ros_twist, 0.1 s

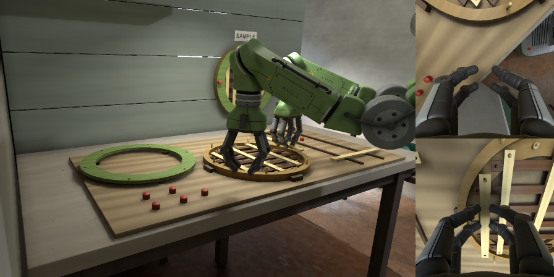R 432 -316 69, -1 0 -100, 80 59 -1, 12, tips 18 -13 146, 18 15 146, -18 14 146, -18 -14 146. L 587 4 91, 0 0 -100, -97 25 0, 24, tips 18 20 147, 18 -20 146, -18 -19 146, -18 20 146. Base. Camera 636 739 350, 6 -97 -25, -100 -7 3

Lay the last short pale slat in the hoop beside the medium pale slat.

right_twist: {linear: {x: -0.001, y: 0.000, z: -0.010}, angular: {x: 0.00, y: 0.00, z: 0.00}}
right_gripper: {position: 0.000}
right_thumb: {thumb_x: 0.000, thumb_y: 0.000, thumb_z: 0.000}
right_index: {index_x: 0.000, index_y: 0.000, index_z: 0.000}
right_middle: {middle_x: 0.000, middle_y: 0.000, middle_z: 0.000}
right_ring: {ring_x: 0.000, ring_y: 0.000, ring_z: 0.000}
left_twist: {linear: {x: 0.000, y: 0.000, z: 0.000}, angular: {x: 0.00, y: 0.00, z: 0.00}}
left_gripper: {position: 0.024}
left_thumb: {thumb_x: 0.000, thumb_y: 0.000, thumb_z: 0.000}
left_index: {index_x: 0.000, index_y: 0.000, index_z: 0.000}
left_middle: {middle_x: 0.000, middle_y: 0.000, middle_z: 0.000}
left_ring: {ring_x: 0.000, ring_y: 0.000, ring_z: 0.000}
cmd_vel: {linear: {x: 0.000, y: 0.000}, angular: {z: 0.00}}
